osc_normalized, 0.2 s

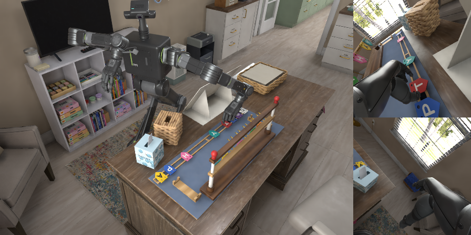R 429 76 1149, 0 0 -100, 100 0 0, 96, tips 15 -12 123, 21 106 124, 4 106 125, -13 107 122, -28 104 102. L 74 603 837, -4 -12 -99, -95 30 0, 31, tips 15 -15 124, 15 -78 125, 7 -44 74, -10 -40 66, -22 -39 59. Base. Camera 1325 866 1838, -70 -35 -62, -43 90 -1

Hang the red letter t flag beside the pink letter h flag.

[0.000, 0.000, 0.000, 0.000, 0.000, 0.000, -1.00, 0.000, 0.000, 0.000, 0.000, 0.000, 0.000, 0.000, 0.000, 0.000, 0.000, 0.000, 0.000, 0.000, 0.000, 0.000, -0.005, -0.010, -0.004, -0.012, 0.003, -0.003, 0.36, 0.000, 0.000, 0.000, 0.000, 0.000, 0.000, 0.000, 0.000, 0.000, 0.000, 0.000, 0.000, 0.000, 0.000, 0.000, 0.000, 0.000, 0.000]
